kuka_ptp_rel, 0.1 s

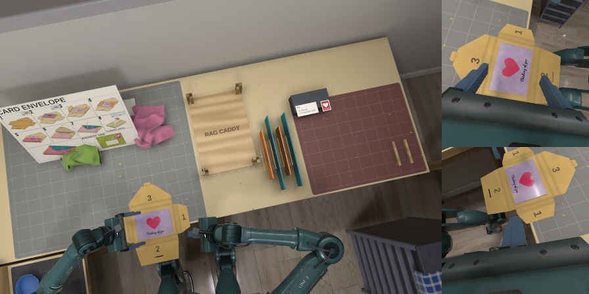R joints 95 54 -91 132 -78 49 -13, 336 -43 897, 3 66 -75, 100 -5 0, 0. L joints 46 57 -35 122 -79 81 -33, 382 147 885, 3 -64 -76, -100 -5 0, 99. Torso joints 259. Base. Camera 440 -162 2092, 16 -2 -99, -15 -99 0

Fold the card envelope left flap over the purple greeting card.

R: PTP_REL {A1 -0.03, A2 0.02, A3 0.00, A4 -0.03, A5 0.04, A6 0.00, A7 -0.07}
R: GRIP(0.3)
L: PTP_REL {A1 -3.49, A2 5.30, A3 3.26, A4 1.35, A5 3.68, A6 -1.97, A7 -2.39}
L: GRIP(63.6)
